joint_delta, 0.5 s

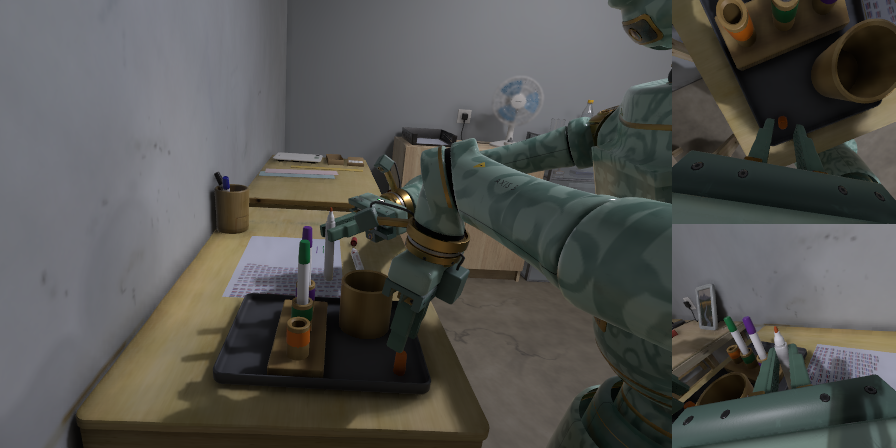R joints 83 21 -85 101 8 -38 -98, 623 100 123, 66 72 -19, 74 -68 -1, 14. L joints 96 66 -83 128 109 -100 73, 475 264 62, 16 -6 -99, -34 -94 0, 28. Torso joints 167. Base. Camera 454 729 358, 23 -92 -32, -96 -27 6

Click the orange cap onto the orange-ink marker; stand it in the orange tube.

R498500501499494502499486 L449492487490427540486500 B500500500
